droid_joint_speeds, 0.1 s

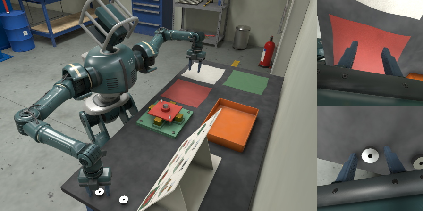R joints 94 60 -99 83 -88 85 -119, 508 -388 12, 1 -1 -100, 62 79 0, 56. L joints 84 126 -71 122 -75 99 -72, 182 506 112, 3 -7 -100, 94 34 0, 50. Torso joints 312. Base. Camera 1071 -571 819, -61 53 -58, 66 75 -1

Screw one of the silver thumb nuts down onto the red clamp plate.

[0.00, 0.00, 0.00, 0.00, 0.00, 0.00, 0.00, 0.86, 0.00, 0.00, 0.00, 0.00, 0.00, 0.00, 0.00, 0.54, 0.000, 0.000, 0.000, 0.00]
